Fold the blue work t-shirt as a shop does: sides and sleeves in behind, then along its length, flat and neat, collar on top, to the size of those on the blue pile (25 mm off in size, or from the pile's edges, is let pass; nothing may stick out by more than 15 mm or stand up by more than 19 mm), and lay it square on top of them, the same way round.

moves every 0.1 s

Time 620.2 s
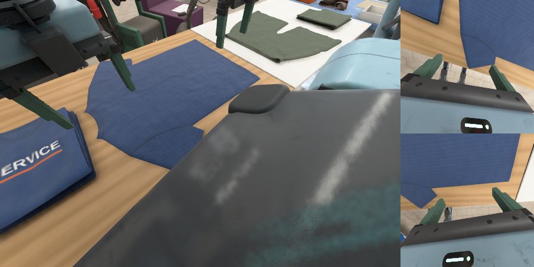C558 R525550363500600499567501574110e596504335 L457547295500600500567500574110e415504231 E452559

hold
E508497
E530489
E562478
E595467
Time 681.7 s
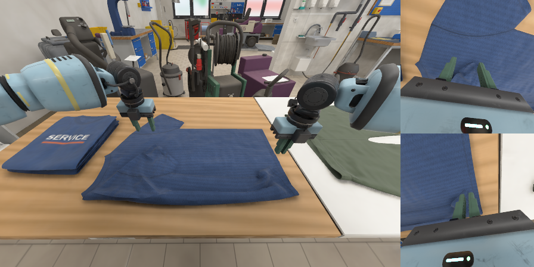C541 R569589327500600500600500500008e623525272 L446588354500600508600500500050e400528288 E500542

R495504493 L491499486499500500500
R496506491 L490502484498500500500
R495506491 L490501484
R496506491 L490502482498500500500
R496507491 L490503482
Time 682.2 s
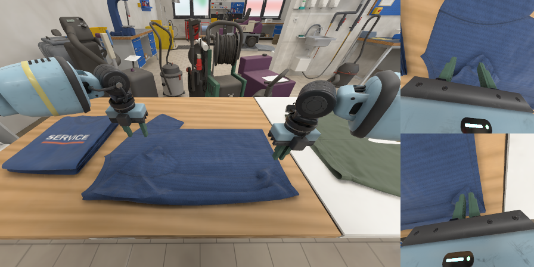C541 R566592322500600500600500500008e624526271 L441589346500600506600500500050e392527283 E500542

R497507491 L490503481498500500500
R497508491 L491504480
R497508491 L491504480498500500500
R498509491 L491504480
R499509491 L492504480498500500500e487498488
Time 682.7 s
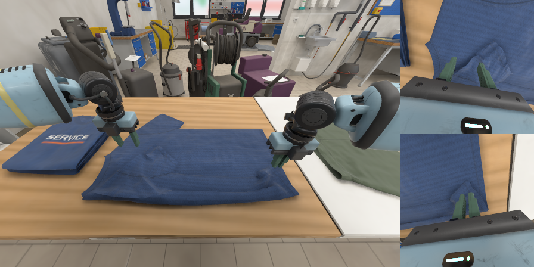C541 R565596317500600500600500500008e625528270 L435591335500600503600500500050e383528277 E500542

R500510491 L493505479
R500511492 L494505479499500500500
R500512492 L495507479498500500500
R500511492 L496510479
R500510491 L496513479
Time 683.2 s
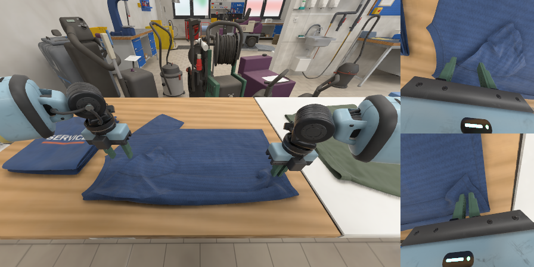C541 R565602313500600500600500500008e627530269 L432595324500600500600500500050e377529270 E500542

R500509490e501499498 L496515480
R500508490e501499498 L497516481
R500505490 L498517481
R501502489 L498515481
R501500489 L498513481
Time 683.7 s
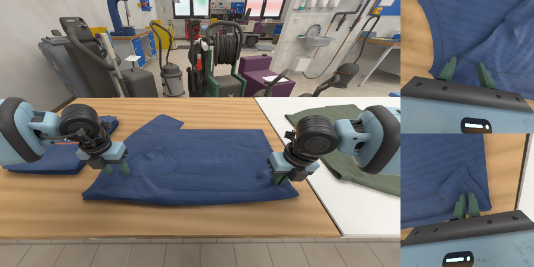C541 R565606307500600500600500500008e629531267 L431603313500600500600500500050e372533265 E500542

R501500489 L498509481
R501500490 L498505481
R501500490 L497502482e493499489
R501500490 L497501483
R502500491 L498500484
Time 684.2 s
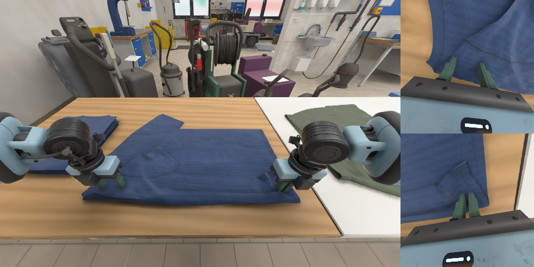C541 R566606302500600500600500500008e631532264 L429606303500600500600500500050e367534259 E500542

R501500492 L498500485500500500500
R501500493 L498500487
L499500492
hold
hold
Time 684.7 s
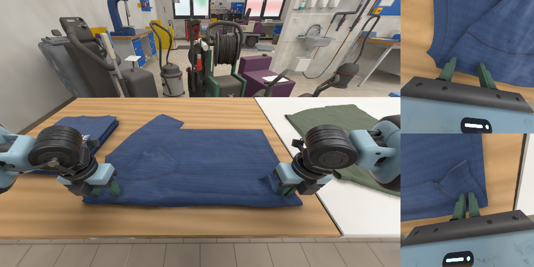C541 R566606299500600500600500500008e632532262 L429606297500600500600500500050e365535256 E500542

hold
hold
R500498500500500500540
R500495499500500500540 L500501499
R500493499500500499540 L500501498
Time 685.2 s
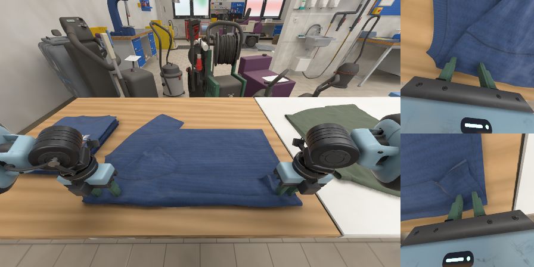C541 R566604298500600500600500500030e632532262 L429606297500600500600500500050e365535256 E500542

R499493500500500499538 L499501497
R498493500 L499501498
R499493499 L499501498
R499494498 L500501497
R497495497 L499501496500500501500
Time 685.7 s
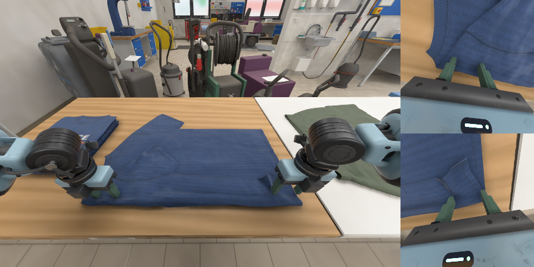C541 R565601298501600500600499500060e632530262 L428606296500600500600500500050e365535255 E500542

R495496496 L499500496
R493496494 L499500496
R493497492 L499501497
R493498491 L499501496
R495500492 L499500496
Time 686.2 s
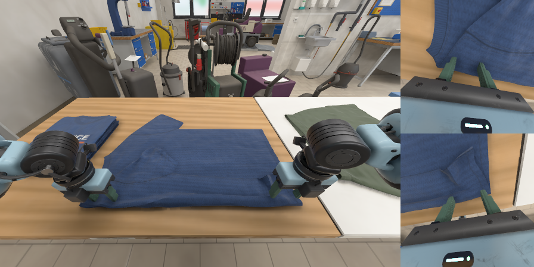C541 R562599294501600500600499500060e631529263 L428607294500600500600500500050e364536254 E500542

R497501493e499496500 L499500496
R499505494 L499501496
R500508494 L499501496
R501509494 L499500496
R500508495 L499500496
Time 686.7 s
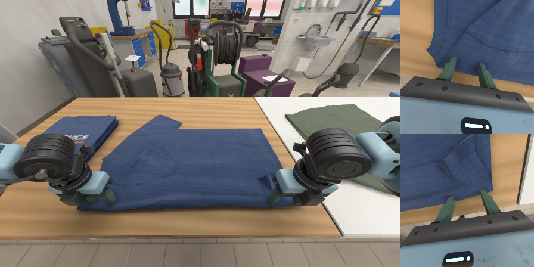C541 R562602291501600500600499500060e631529263 L427606292500600500600500500050e363536252 E500542

R500507495 L499501496
R500507496 L499501496
R500506496 L499500496
R500506496 L499500497
R500505496 L500501498
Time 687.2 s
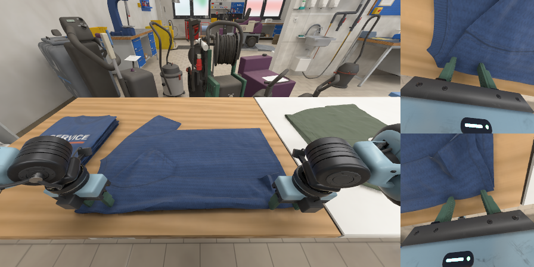C541 R562606289501600500600499500060e632531263 L427606290499600500600501500050e362537250 E500542

R500504497 L500501498
hold
hold
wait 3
R500498500 L500493500500500500510
R500495500 L500485500
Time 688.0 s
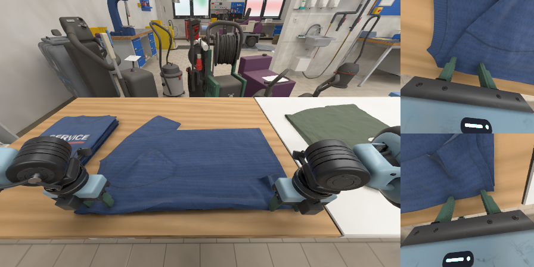C541 R562606288501600500600499500060e632532263 L427605289499600500600501500055e362536250 E500542

R499493500 L500481501500500499500e499492496
R499492500 L500482501e500490497
R499492501500500501500 L500487501500497500500e500495499
R500493501 L500493502500495500500e500499500
R499492501 L499496502499493500500e500497500
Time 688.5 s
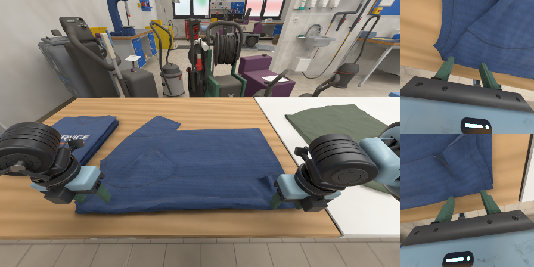C541 R561602288500600500600500500060e632530262 L427598290500600500600500504060e362534249 E500542

R499493501 L499497502500491500500
R499494501 L499497503500490500500
R498495501 L499496503500489500500
R496496502 L499497503500489500500
R494496503 L499498504500489500500
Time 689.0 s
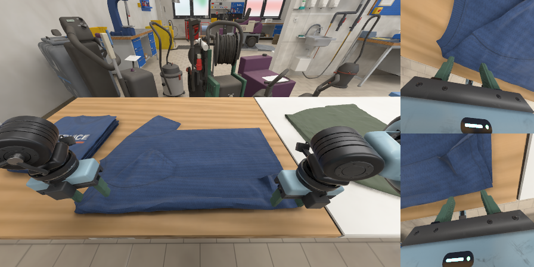C541 R560599289500600500600500500060e632529262 L426596291500600500597500523060e362532249 E500542

R492496504 L498498504500489500500
R491496504 L498498504500488500500
R490496504 L498498505500488500500
R488496505 L498498505500488500500
R487497505e488492512 L498498505500487500500
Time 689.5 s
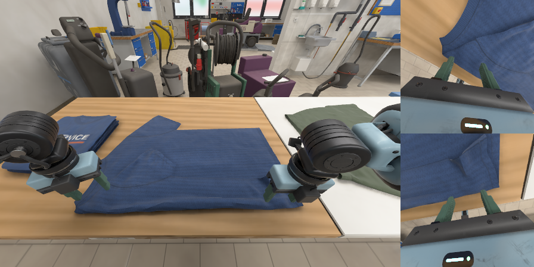C541 R555596291500600500600500500060e627526267 L425595294500600500590500544060e362532250 E500542

R486497505 L498499505500487500500
R486497505 L498500505500487500500
R485498504 L498500504500487500500
R485498503 L498499504500487500500
R486498503 L498499505500487500500
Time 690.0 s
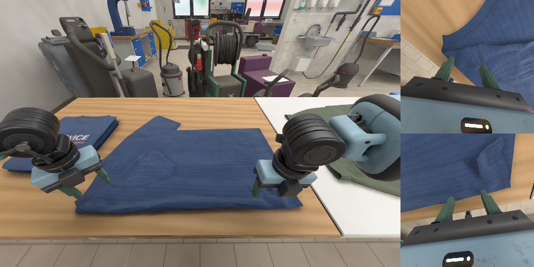C541 R547596294500600500600500500060e621524274 L424595296500600500576500565060e363532250 E500542

R487499502 L498500505500487500500
R487500500 L498500504500487500500
R487500500 L498500504499487500500
R486501499 L498501504499487500500e502495502
R486502499499500500500e487496509 L498501504499487500500e501496502
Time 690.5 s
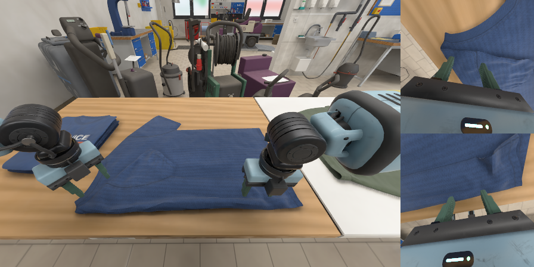C541 R540595294500600500600500500060e614523279 L423595299500600498558501582060e364531251 E500542

R486502499 L498501504500487500500
R487503499 L498502504500487500500
R488504499 L497502504499487500500
R490504499 L498502504499488501500
R491505499 L499502504499488501500
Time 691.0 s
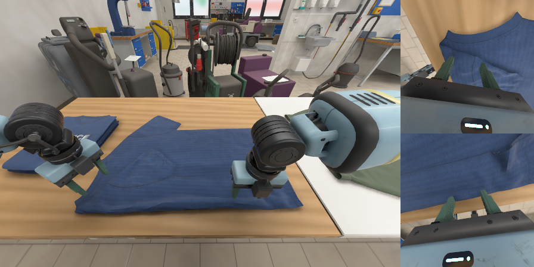C541 R533597293500600499600500500060e608522284 L422595301500600497536503593060e364532252 E500542

R494506498 L499503503499488500500
R496507497 L498503502500489500500
R498508495 L499503502500489500500
R499509494 L499503502499489500500
R499509495 L500503502499490500500
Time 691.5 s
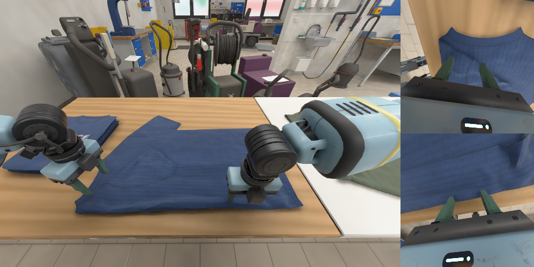C541 R531601291500600500600500500060e605524286 L422597302500600496515504599060e364532253 E500542

R499508495 L500504501500492500500
R500507495 L500506500500494500500e501498501
R500506495 L500509500500495501500
R500506496 L500511501500496501500
R500506496 L500514500500497500500
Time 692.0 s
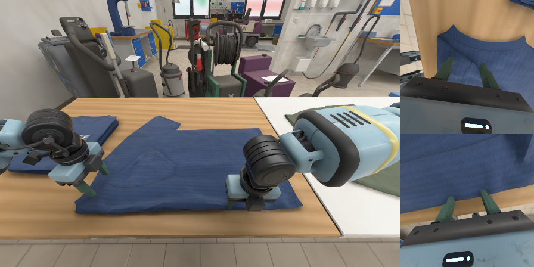C541 R531605289500600500600500500060e605526287 L422601303500600495503505600060e365533255 E500542

R500506496 L500513500500497500500
R500505496 L500511500500497500500
L500506500
hold
L500500500
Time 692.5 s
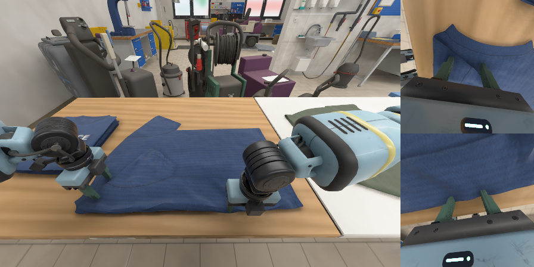C541 R531607287500600500600500500060e605528287 L422606303500600495500505600060e365534255 E500542

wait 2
L500502500
L500504500
L500505500
L501505501
L501504501
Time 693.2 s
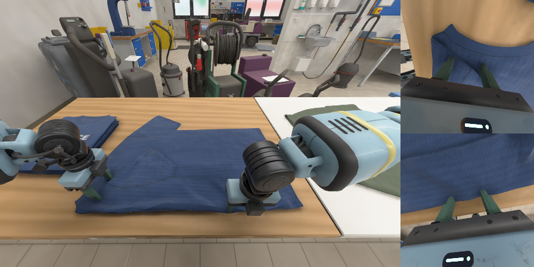C541 R531607287500600500600500500060e605528287 L422608303500600495500505600060e365535256 E500542

L500503500
hold
L500502500
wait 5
L500502498500500500528
L500502495
L500502492
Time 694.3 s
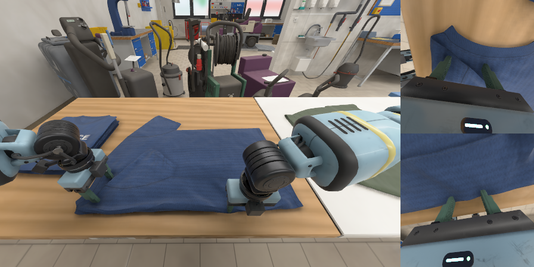C541 R531607287500600500600500500060e604528287 L422607302500600496500504600079e365535255 E500542

L500502492
L500502494
L500501496
hold
L500502499
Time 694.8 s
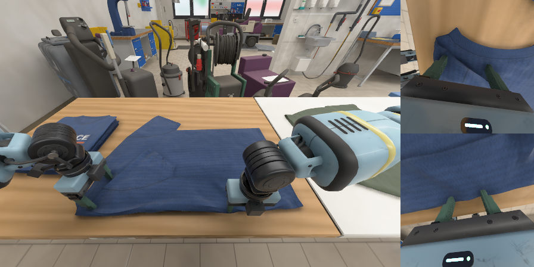C541 R531607287500600500600500500060e605528287 L422607300500600496500504600087e364536253 E500542

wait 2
R500496500500500500510 L499501499500500500500
R500490500 L499500499
R499487501e502488497 L500499499
R499487501 L500498500
R497489502501500500500 L500497500501500500500
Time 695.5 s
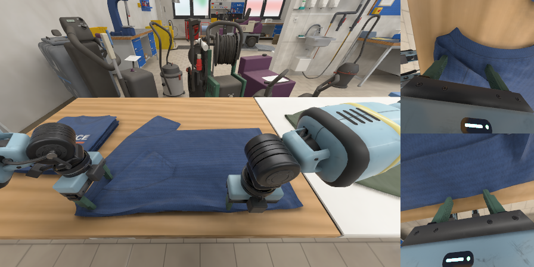C541 R531602288500600500600500500070e605524286 L422607299500600496500504600088e364535253 E500542

R495491503 L500496500
R492492504 L500496500
R488493505 L500496500
R483493506 L500496500501500500500
R479493506 L500496500
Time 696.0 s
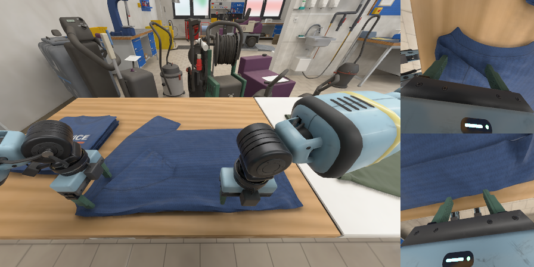C541 R525597290500600500600500500070e600521288 L422605300500600498500502600088e363535252 E500542

R477495506 L499495500501500500500
R475496507 L500495500
R475497505 L500495499501500500500
R475498503e475496507 L500495499
R475499502 L500495500
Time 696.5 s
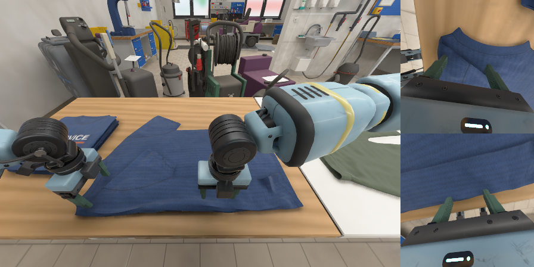C541 R512595292500600500600500500070e587520293 L422602299500600499500501600088e363535251 E500542

R476500501 L500495500
R476502500 L501494500501500500500
R476504499 L502495499
R477504498 L502495499
R480505498 L503495499
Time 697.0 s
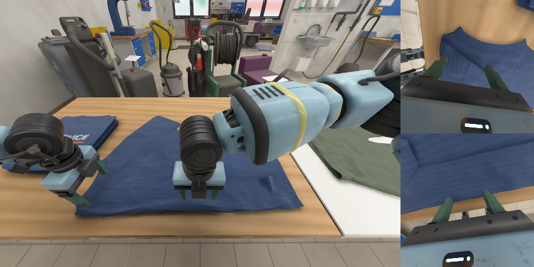C541 R499596292500600500600500500070e574521296 L422599299500600500500500600088e363534250 E500542

R485507499 L503495500
R490509498 L503495500
R495512495e491502501 L503495500
R498514492 L504495499
R499514492 L504496499
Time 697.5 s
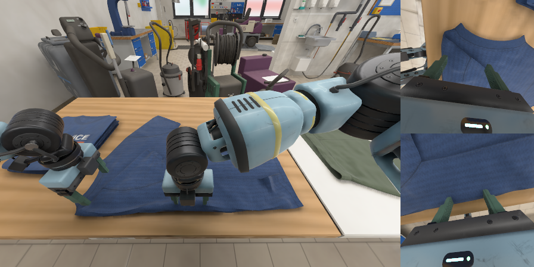C541 R494602290500600501600500500070e568523297 L424596299500600500500500600088e363533251 E500542

R500513492 L503496500
R500510493 L502496500
R500508493 L502497500
R500505495
hold
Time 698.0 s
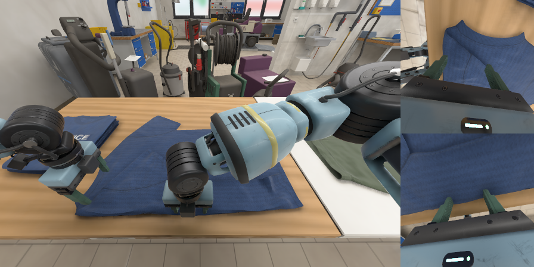C541 R493607286500600501600500500070e566526297 L425595299500600500500500600088e364532252 E500542

hold
hold
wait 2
R500495501499500500491 L503500499500500500491
R501490501 L506499498
R501487502500500500493 L507499498
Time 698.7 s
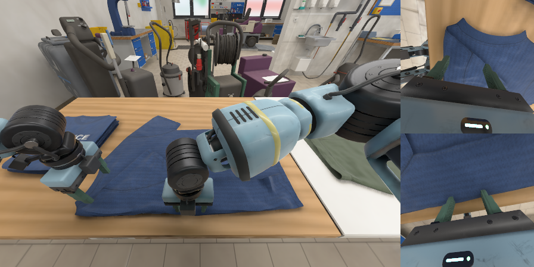C541 R494604287500600500600500500057e567525297 L427594298500600500500500600079e364532253 E500542

R502487501500500500497 L508499498500500500491
R503489503 L509499498
R504491504 L510499498500500500491e505494507
R507492505 L510499498
R510493505 L510499498500500500491
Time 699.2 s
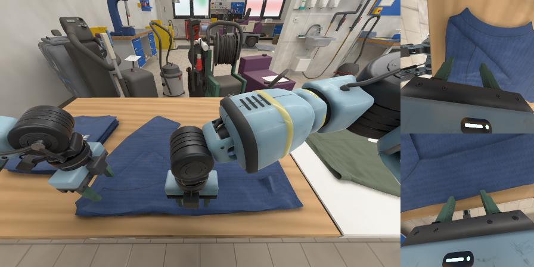C541 R496599289500600500600500500058e570522296 L432594297500600500500500600054e366530256 E500542

R514494506 L511500497
R517494508 L512500497499500500491
R520494509 L512500498
R523494509e523494494 L513500498500500500491
R525495510 L514500497
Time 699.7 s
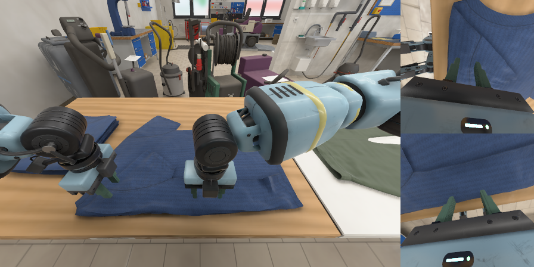C541 R507595293500600500600500500058e581521294 L438594296500600499500501600034e370529261 E500542

R527496510 L514501497500500500491
R528497511 L515501498
R528497511 L515501498500500500491
R527498509 L515502497
R526499508 L515502497500500499493e510495510
